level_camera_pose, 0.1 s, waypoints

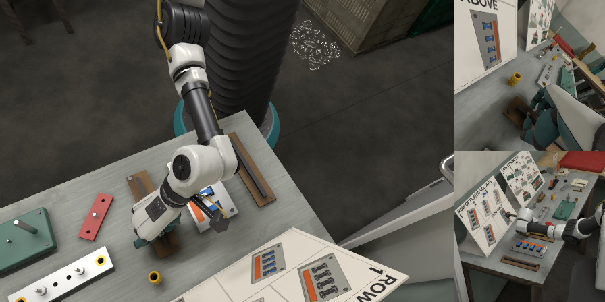R -96 673 151, -1 100 0, -81 -1 -59, 10, tips 17 30 106, 18 65 108, 6 44 74, -10 40 66, -21 39 60. Base. Camera 684, 7 88 47, 100 -8 0
R476668288499600500419499441010t500500500i500500500m500500500r500500500l500500500 B500500500

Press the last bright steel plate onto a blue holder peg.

R476668288499600500419499441003t500505500i500495500r500501499l499500499
